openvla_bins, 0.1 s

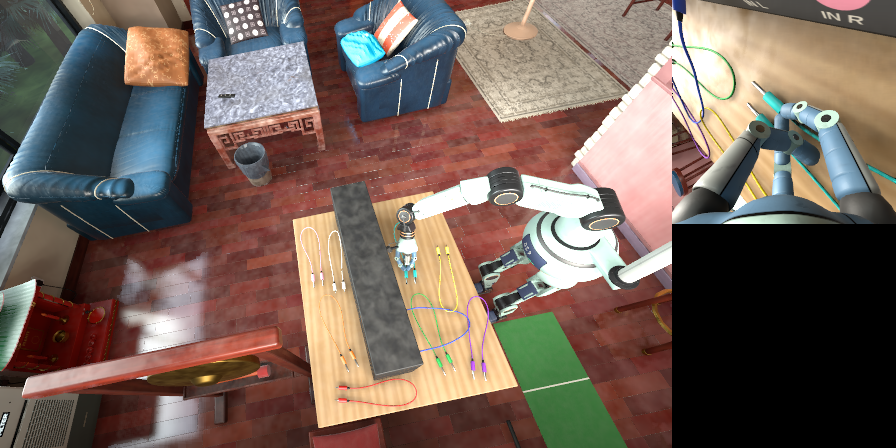R 302 191 1295, 5 92 38, 10 -38 92, 12, tips 0 28 101, 7 1 145, -7 1 145. Base. Camera 1254, -9 -51 -86

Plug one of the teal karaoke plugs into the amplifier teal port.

128 128 128 128 128 128 32 128 128 128 128 128 128 128 128 128 128 128 128
